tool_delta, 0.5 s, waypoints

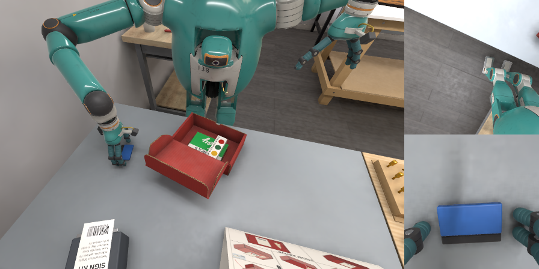R -282 591 396, 0 100 -1, 0 -1 -100, 90, tips 0 -54 146, 12 53 146, -12 53 146. L 390 303 530, 0 100 1, -99 0 -12, 126, tips 0 88 137, 12 -88 138, -12 -87 138. Base. Camera 607, 2 78 63, 100 -2 0

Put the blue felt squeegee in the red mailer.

R500500504500500500485t500511500i500489500m500489500 L500500500500500500500t500500500i500499500m500500500 B500500500
